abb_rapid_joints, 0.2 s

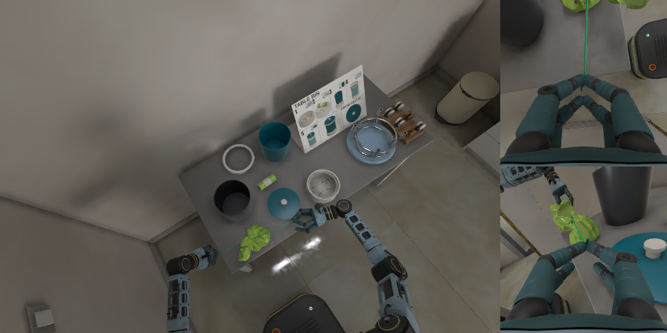R joints 21 38 -19 57 127 -76 5, 526 -244 75, 31 94 -17, 87 -35 -34, 0, tips 18 -3 129, 19 10 130, -19 23 131, -19 -23 131. L joints 69 29 -74 55 96 -72 7, 605 153 89, 4 -43 -90, -98 18 -13, 0, tips 18 5 131, 19 -4 132, -19 -5 131, -19 4 132. Torso joints 669. Base. Camera 367 -28 1313, 38 -14 -91, -52 -85 -9
T_ROB_R: MoveAbsJ [21.0,37.8,-19.4,56.9,126.8,-76.5,5.4], vmax, fine, tool0;
T_ROB_R: g_MoveTo 0.0;
T_ROB_R: Set_thumb [18.4,-3.0,128.8];
T_ROB_R: Set_index [18.6,10.4,130.2];
T_ROB_R: Set_middle [-18.6,22.7,131.2];
T_ROB_R: Set_ring [-18.6,-22.6,131.1];
T_ROB_L: MoveAbsJ [68.7,29.3,-74.2,54.6,95.6,-71.6,6.9], vmax, fine, tool0;
T_ROB_L: g_MoveTo 0.0;
T_ROB_L: Set_thumb [18.2,5.3,131.2];
T_ROB_L: Set_index [18.6,-4.3,131.6];
T_ROB_L: Set_middle [-18.6,-5.4,131.2];
T_ROB_L: Set_ring [-18.6,3.7,131.7];
Set_torso [668.7];
Set_base [0.0,0.0,0.0];

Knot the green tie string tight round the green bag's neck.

T_ROB_R: MoveAbsJ [21.6,38.4,-19.3,55.2,126.6,-77.7,4.7], vmax, fine, tool0;
T_ROB_R: Set_thumb [18.5,2.8,125.9];
T_ROB_R: Set_index [18.6,3.1,127.1];
T_ROB_R: Set_middle [-18.6,22.5,131.5];
T_ROB_R: Set_ring [-18.6,-22.5,131.1];
T_ROB_L: MoveAbsJ [68.3,29.6,-73.6,53.2,96.1,-71.6,4.7], vmax, fine, tool0;
T_ROB_L: Set_thumb [18.4,-23.7,111.6];
T_ROB_L: Set_index [18.6,35.7,97.6];
T_ROB_L: Set_middle [-18.6,32.7,98.9];
T_ROB_L: Set_ring [-18.6,-36.2,97.7];
